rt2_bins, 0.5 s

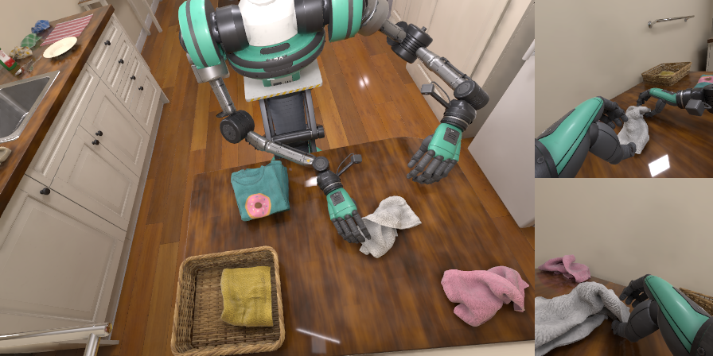R 580 159 812, 60 40 -70, 78 -10 61, 39, tips 15 20 125, 21 73 126, 4 73 126, -13 73 122, -28 76 110. L 463 311 907, 12 -51 -85, -87 35 -34, 40, tips 15 -19 125, 21 -74 125, 4 -74 125, -13 -75 122, -28 -76 109. Base. Camera 853 16 1556, -56 -13 -82, 7 98 -20

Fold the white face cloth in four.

0 131 122 129 124 127 140 160 128 130 128 128 127 128 128 127 128 128 127 128 128 127 128 128 128 128 128 128 128 149 128 128 128 128 128 128 128 128 128 128 128 128 128 128 128 128 128 128
